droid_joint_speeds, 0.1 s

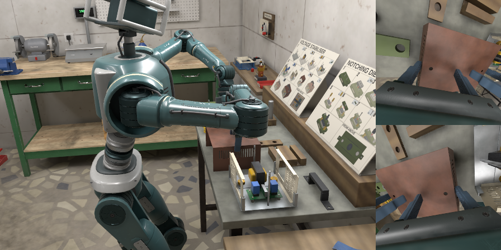R joints 88 25 -95 111 -93 67 87, 378 16 958, 0 30 -95, -2 -95 -30, 82. L joints 110 54 -122 121 -77 56 58, 382 162 959, -1 -30 -95, -1 -95 30, 82. Torso joints 420. Base. Camera 116 -1168 1524, 7 92 -38, 99 -9 -4

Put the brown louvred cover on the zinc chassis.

[0.00, 0.00, 0.00, 0.00, 0.00, 0.00, 0.00, 0.27, 0.00, 0.00, 0.00, 0.02, -0.01, -0.01, 0.02, 0.27, 0.000, 0.000, 0.000, 0.00]
